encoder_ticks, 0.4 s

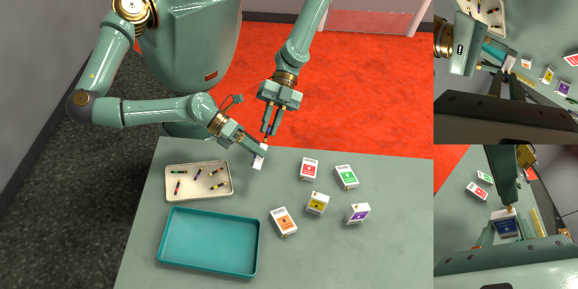R joints 67 56 -76 120 20 -50 -155, 585 -172 117, 86 35 -37, 49 -37 79, 44. L joints 123 4 -128 89 -118 8 -97, 567 -131 166, 39 -71 -59, 66 66 -36, 17. Torso joints 292. Camera 942 -617 791, -51 42 -75, 63 78 1
2809,2690,1179,3412,2278,1482,285,44,3447,2095,595,3065,702,2143,946,17,292

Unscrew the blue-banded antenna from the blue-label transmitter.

2809,2690,1179,3413,2279,1481,284,34,3483,2069,547,3070,469,2103,730,17,292
